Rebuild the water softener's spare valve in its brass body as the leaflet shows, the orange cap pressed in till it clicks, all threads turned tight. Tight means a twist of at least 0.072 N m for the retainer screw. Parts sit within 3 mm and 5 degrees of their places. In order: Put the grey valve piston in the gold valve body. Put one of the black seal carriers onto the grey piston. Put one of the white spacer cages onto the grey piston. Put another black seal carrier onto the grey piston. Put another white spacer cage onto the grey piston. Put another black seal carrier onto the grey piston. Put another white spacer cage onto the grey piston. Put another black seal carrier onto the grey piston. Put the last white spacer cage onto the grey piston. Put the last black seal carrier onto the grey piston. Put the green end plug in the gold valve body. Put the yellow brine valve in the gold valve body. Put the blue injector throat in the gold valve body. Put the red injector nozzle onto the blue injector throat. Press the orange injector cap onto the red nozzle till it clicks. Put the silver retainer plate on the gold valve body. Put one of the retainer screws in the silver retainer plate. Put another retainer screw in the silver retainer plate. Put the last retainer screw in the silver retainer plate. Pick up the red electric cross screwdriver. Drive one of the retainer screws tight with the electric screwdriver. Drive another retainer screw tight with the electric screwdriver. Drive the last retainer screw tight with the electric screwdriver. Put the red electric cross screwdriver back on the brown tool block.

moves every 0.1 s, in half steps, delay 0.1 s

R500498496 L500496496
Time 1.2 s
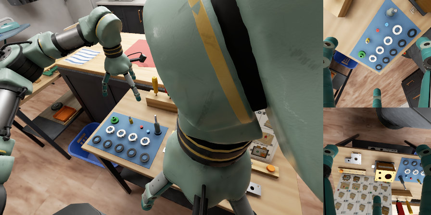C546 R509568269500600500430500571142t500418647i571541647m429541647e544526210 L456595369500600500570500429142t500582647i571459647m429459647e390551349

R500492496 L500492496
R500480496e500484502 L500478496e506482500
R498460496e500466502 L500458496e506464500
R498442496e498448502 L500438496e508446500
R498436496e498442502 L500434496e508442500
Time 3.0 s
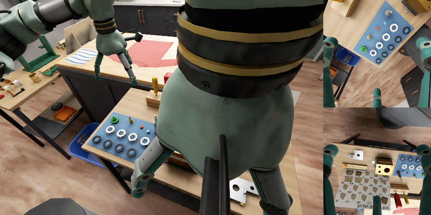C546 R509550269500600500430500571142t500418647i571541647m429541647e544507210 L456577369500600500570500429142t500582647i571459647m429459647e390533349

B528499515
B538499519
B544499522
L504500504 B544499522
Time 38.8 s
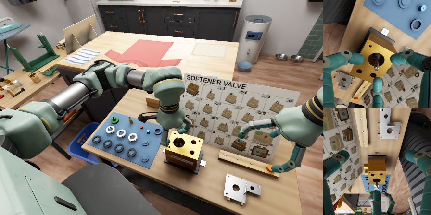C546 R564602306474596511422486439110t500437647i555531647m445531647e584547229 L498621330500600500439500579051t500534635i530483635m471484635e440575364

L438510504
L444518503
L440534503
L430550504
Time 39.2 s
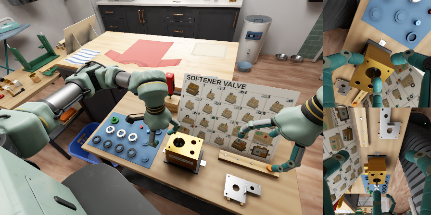C546 R564602306474596511422486439110t500437647i555531647m445531647e584547229 L488623331501600500439500580052t500534635i529483635m471484635e430577366

L414568505
L405578507
L397586506
L399586506
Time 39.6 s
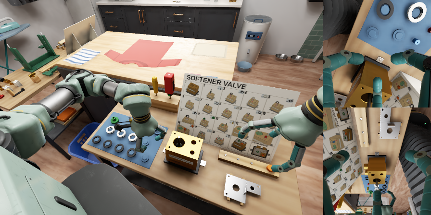C546 R564602306474596511422486439110t500437647i555531647m445531647e584547229 L474635332500600500439500580052t500534635i529483635m471484635e416584366

L403584507
L410578505
L426564504
L446546503
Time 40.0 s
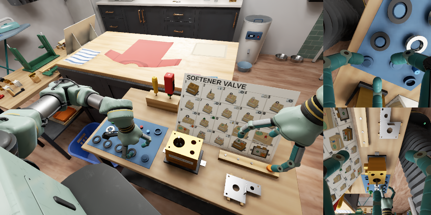C546 R564602306474596511422486439110t500437647i555531647m445531647e584547229 L458649333500600500439500580052t500534635i529483635m471484635e396591363

L470524500
hold
hold
hold
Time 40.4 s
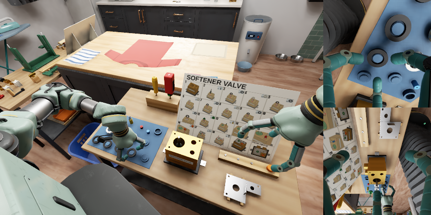C546 R564602306474596511422486439110t500437647i555531647m445531647e584547229 L453654333500600500439500580052t500534635i529483635m471484635e388592360

L498512498
L498528498
L498540498
L500538498
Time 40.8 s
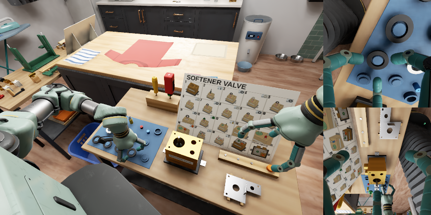C546 R564602306474596511422486439110t500437647i555531647m445531647e584547229 L453657333500600500439500580052t500534635i529483635m471484635e388593360

L500526498
hold
hold
hold
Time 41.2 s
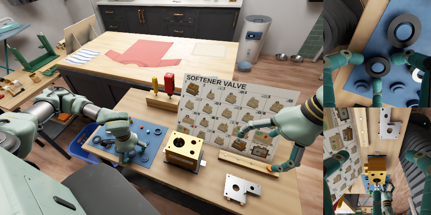C546 R564602306474596511422486439110t500437647i555531647m445531647e584547229 L453661333500600500439500580052t500534635i529483635m471484635e387596358

hold
Lt500491498i493504498m508504498
Lt500487498i490506498m511506498
Lt500489498
Lt500500501i498501498m501501499
Lt500505500i496503497m504502497
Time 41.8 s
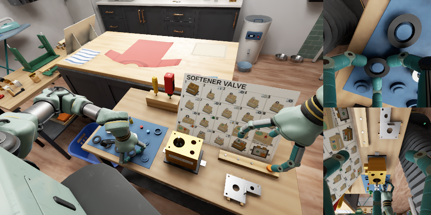C546 R564602306474596511422486439110t500437647i555531647m445531647e584547229 L453661333500600500439500580038t500526634i524486634m476486634e387596358

Lt500502498i493504495m507504495
Lt500498497i492505495m509504495
Li494503497m506504497
L500486498t500492496i493504498m507505498
